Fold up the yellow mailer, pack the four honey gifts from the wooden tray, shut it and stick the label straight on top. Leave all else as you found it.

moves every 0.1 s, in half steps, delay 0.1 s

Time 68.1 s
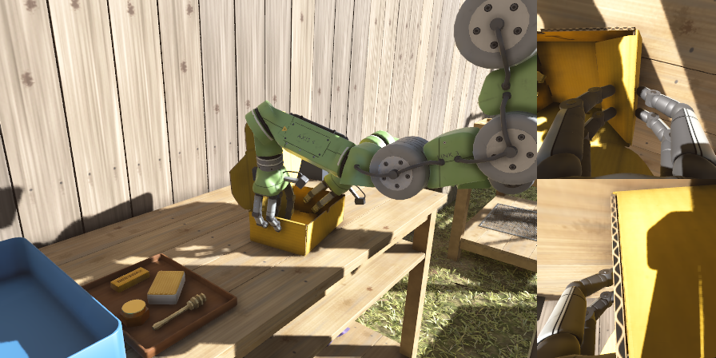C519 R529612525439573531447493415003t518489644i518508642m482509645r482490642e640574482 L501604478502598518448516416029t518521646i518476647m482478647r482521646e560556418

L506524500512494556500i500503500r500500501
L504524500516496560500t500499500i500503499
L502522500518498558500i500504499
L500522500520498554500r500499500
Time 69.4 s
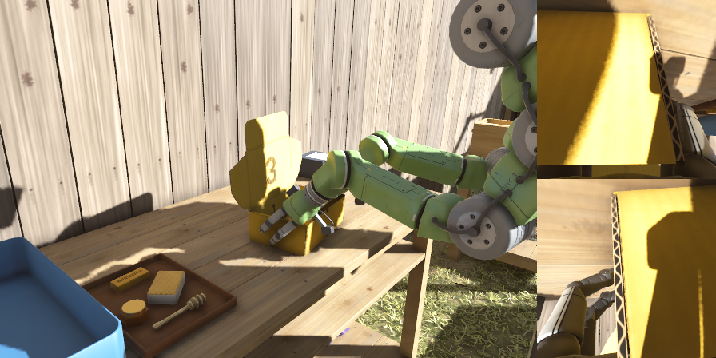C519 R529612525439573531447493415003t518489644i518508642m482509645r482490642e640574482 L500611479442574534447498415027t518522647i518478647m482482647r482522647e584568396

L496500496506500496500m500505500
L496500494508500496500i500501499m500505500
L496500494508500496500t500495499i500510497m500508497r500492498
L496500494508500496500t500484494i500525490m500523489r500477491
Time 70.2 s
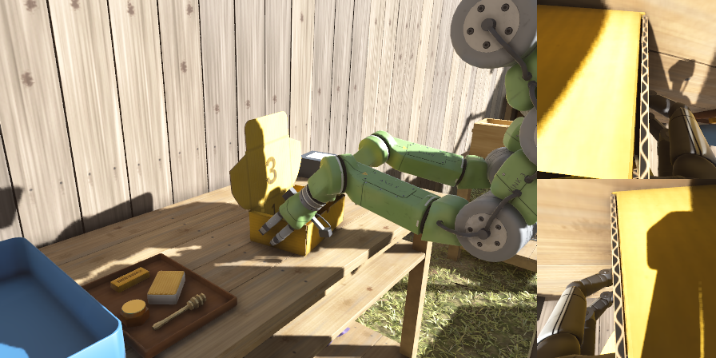C519 R529612525439573531447493415003t518488644i518507642m482509645r482490642e640574482 L499612477446573541447508415003t518513644i518493642m482492644r482511643e586568395

L500498502498500502500
hold
hold
R504510498508500502500t500518491i500476484m499478489r500522487 L502508500500500508500t500484492i500520488m500526485r500477487
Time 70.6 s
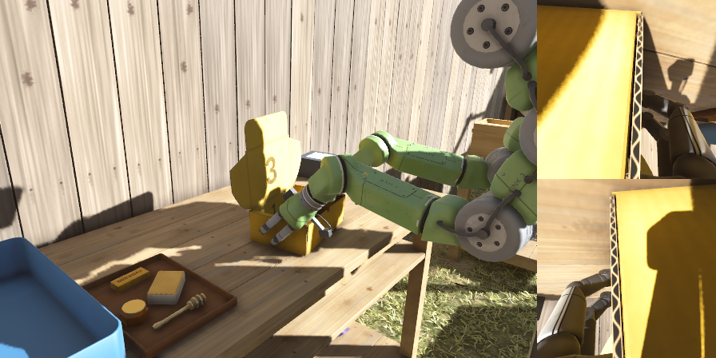C519 R529612525439573531448493415003t518489644i518508642m482509645r482490642e640574482 L499612477445573540447507415003t519512644i518493642m482492644r482511644e585568395

R504514496516502504500t500514493i500480488m499483492r500518490 L502514500498500516500t500488494i500516491m500521489r500481491
R504518496514502504500t500511495i500483490m499486494r499515492 L504518500500500516500t500491496i500513493m500518491r500485493
R504524496506500506500t500509496i499485492m500488495r499513493 L504524500502500510500t500493498i500511495m500515493r500487495
R502530498504502506500i500490497m500484491r500509496 L502530498t500493498i500508497r500487494
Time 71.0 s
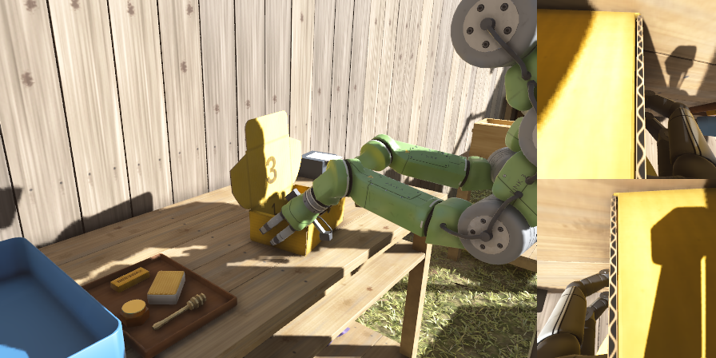C519 R529612525438569536448497415003t518489644i518508641m482509645r482489642e642574482 L499612477440569540447502416004t519512643i518493642m482492644r482512644e586569393

R502536498t500509497i500492498m500486493r500508497 L502534498502498506500t500494498i500507498m500513494r500488495
R504538498506502504500t500508497m500487493r500508497 L500536498t500494498i500506498m500512494r500488495
R504538498i500493498m500488494r500507498 L502538498504498510500t500495498i500505498m500511494r500489495
R504538498506504508500t500508497i500494498
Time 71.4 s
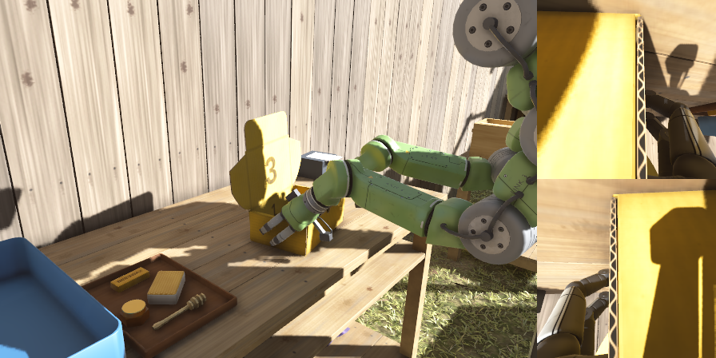C519 R529612525438570535449497414004t518488645i518508642m482509645r482488643e641574482 L499612477441570540446503416004t518513644i518493642m482492644r482513644e586569394

Rm500489494 Li500504498m500510495r500489496
Rt500508497 Lt500495498r500489496
R504536500r500507497
R504528500506504506500m500490495r500507498 L500528496504496508500i500503499
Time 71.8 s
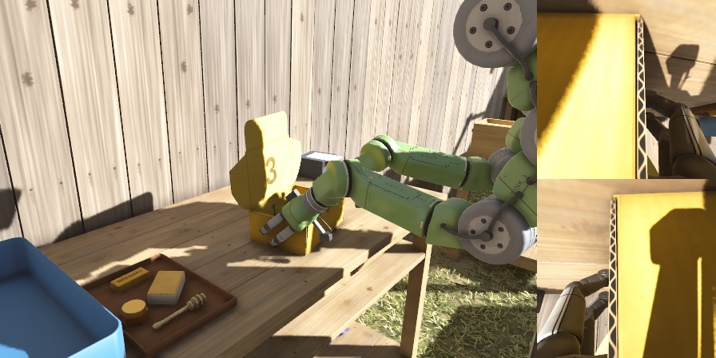C519 R529612525438570535449497414005t518487645i518508642m482508645r482488643e641574482 L499612477441570540445502416005t518514644i518493642m482493644r482514644e586569394

R504520500504504504500i500495499 L500520496502496506500m500509496
R504512500502504502500 L500510498500496504500
R502504500500504498500 L500504498500496500500
R502502500 L500502498500498500500
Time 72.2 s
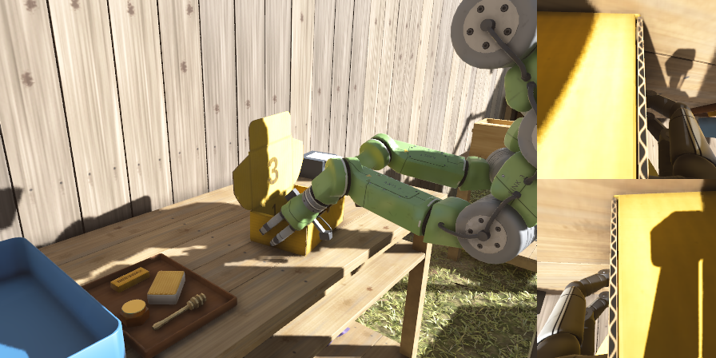C519 R529612525440572535448498415005t518488645i518509643m482509645r482488643e640574482 L499612477442572538447502415005t518514644i518492643m482492644r482513644e585569395

Lr500491497
hold
Lt500496499m500510495
Rt500505498i500495498m500492496r500504498 Lt500497499i500503498m500508496r500493497
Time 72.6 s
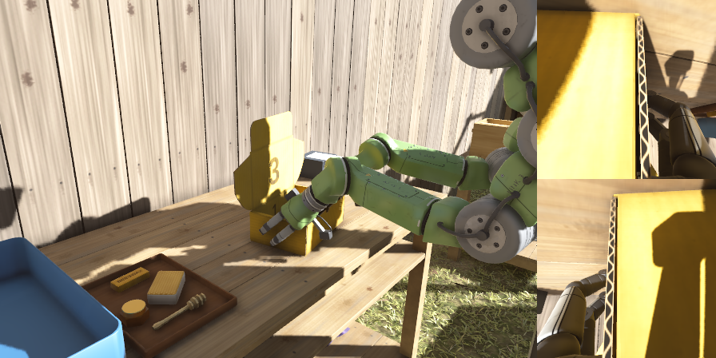C519 R529612525440572536447498415005t518488645i518509643m482510645r482488643e641574482 L499612477442572538447502415006t518514644i518492643m482492645r482513644e585568394

R502502498t500502500i500498500m500497499r500501500 L502502500t500499500i500501500m500503499r500498500
Rt500499500i500501500m500501500r500499500 Lt500501500i500499500m500499500r500501500
R502500500t500499500m500501500r500499500 Lt500501500i500499500m500499500r500501500
Rt500498500i500502500m500502500r500498500 Lt500502500i500498500m500498500r500502500
Rt500498500i500503500m500502500r500498500 Lt500502500i500497500m500498500r500502500
Rt500494500i500507501m500508500r500494501 Lt500507500i500491501m500492500r500507500
Rt500490501i500514502m500513501r500489502 L500500500t500509501i500488502m500486501r500509501
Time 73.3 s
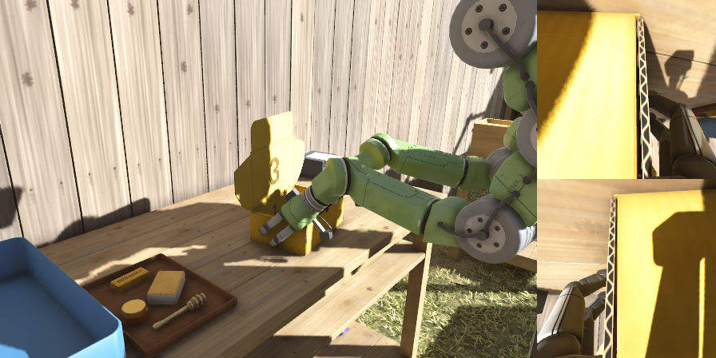C519 R529612525440572536447498415011t518485645i518512644m482512645r482485644e641574482 L499612477442572538447502415011t518516644i518489643m482489645r482516644e585568394

Rt500491501m500512501 Lt500507502i500488503m500486502r500508502
Rt500494501i500509502r500493502 Lt500505502i500491503r500506502
Rm500504500r500496501 Lm500495501
Rt500498500i500502501m500502500 Li500497501
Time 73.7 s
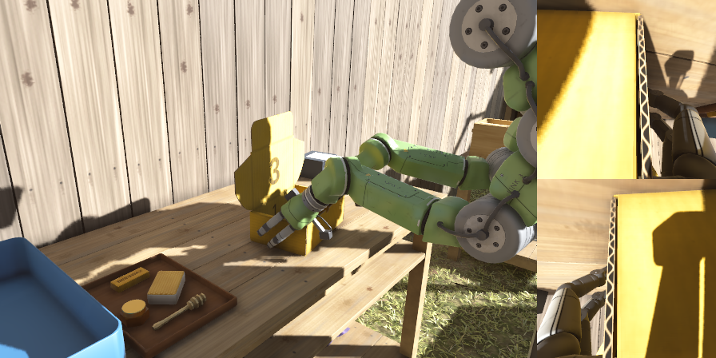C519 R529612525440572536447498415033t518475646i518525646m482525646r482475646e641574482 L499612477442572538447502415033t518525646i518476646m482475647r482525646e585568394

hold
Lm500499500r500501500
Li500499500
R500502500
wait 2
R500484500498500494500 L502478498494500494500t500503500i500497500m500497500r500503500
R502464498494500486500 L502452498488500486500t500509500i500492500m500492500r500508500
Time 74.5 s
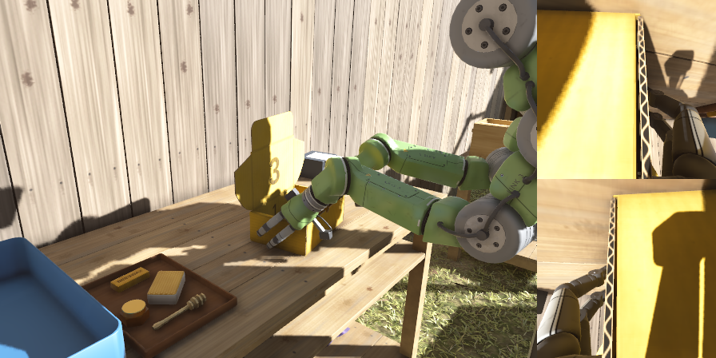C519 R529612525440572536447498415036t518474646i518526646m482526646r482474646e640574483 L499612477442572538447502415036t518526646i518474647m482474647r482526647e585568395

R504444498490500480500 L504424496482500476500t500514500i500486500m500486500r500513500
R508432498486498474500 L506412490476500466500t500512500r500512500
R512420500482498468500 L496410468470506460500
R522414504480500464500 L480418444466516458500
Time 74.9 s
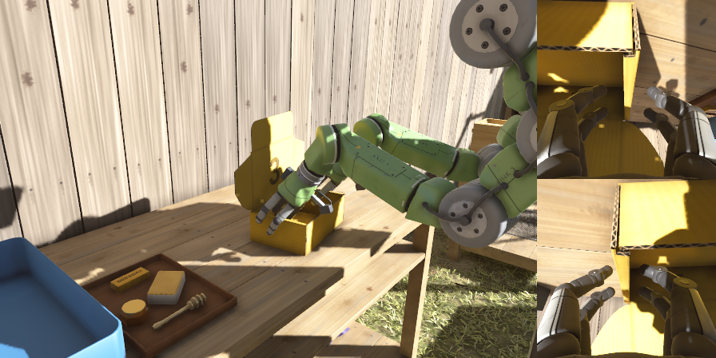C519 R531601525452583529447499415036t518474646i518526646m482526646r482474646e629570486 L500598475457586527447500415062t518540647i518461647m482461647r482538647e576561405

R538428520482500470500 L458448418466528466500
R552448540488500482500 L437476402470536474500i500499500
R560472548 L423498400476542482500
R558482548498502496500 L414504408480546486500
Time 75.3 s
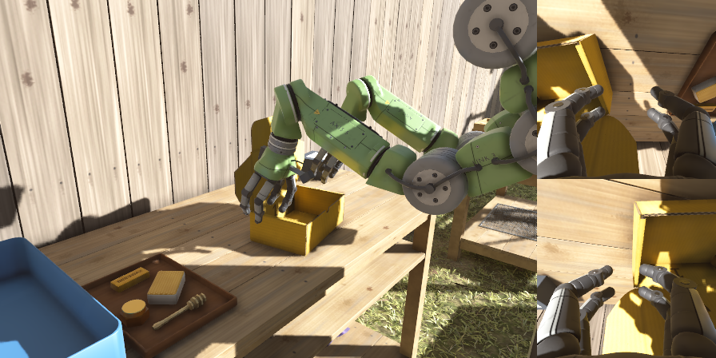C519 R539588530467592519448499415036t518474646i518526646m482526646r482474646e624564489 L491590458482598513430497429065t518541647i518460647m482460647r482541647e562553411

R548490540 L406512420484548490500
R536492534 L398516429488550494500e404494508
R522498520e512488496 L394518433488552494500e400496507
Re510480496 L396518437490552496500
